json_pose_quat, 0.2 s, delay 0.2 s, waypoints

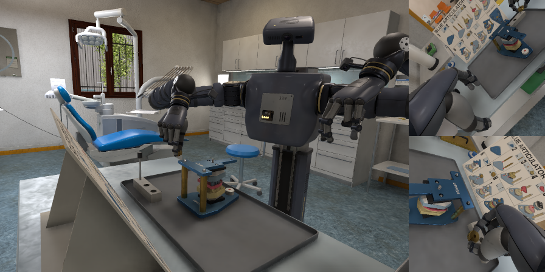R 508 -133 133, 0 0 -100, 90 43 0, 9, tips 15 30 124, 16 63 125, 6 45 63, -10 42 56, -22 42 51. L 389 279 227, 0 0 -100, -87 50 0, 68, tips 15 -5 125, 24 -88 125, 6 -88 126, -10 -40 66, -22 -39 59. Camera 1031 389 330, -76 -61 -20, -63 77 3
{"right": {"position": [0.508, -0.133, 0.133], "rotation": [0.001, -0.532, -0.847, 0.000], "gripper": 0.009, "thumb": [0.015, 0.030, 0.124], "index": [0.016, 0.063, 0.125], "middle": [0.006, 0.045, 0.063], "ring": [-0.010, 0.042, 0.056], "little": [-0.022, 0.042, 0.051]}, "left": {"position": [0.389, 0.279, 0.227], "rotation": [0.001, -0.501, 0.866, 0.002], "gripper": 0.068, "thumb": [0.015, -0.005, 0.125], "index": [0.024, -0.088, 0.125], "middle": [0.006, -0.088, 0.126], "ring": [-0.010, -0.040, 0.066], "little": [-0.022, -0.039, 0.059]}}

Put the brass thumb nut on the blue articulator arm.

{"right": {"position": [0.506, -0.059, 0.170], "rotation": [0.001, -0.506, -0.863, 0.000], "gripper": 0.000, "thumb": [0.017, 0.047, 0.119], "index": [0.018, 0.047, 0.120], "ring": [-0.010, 0.044, 0.055]}, "left": {"position": [0.390, 0.279, 0.227], "rotation": [-0.001, -0.504, 0.864, 0.000], "middle": [0.006, -0.089, 0.126], "little": [-0.021, -0.039, 0.059]}}
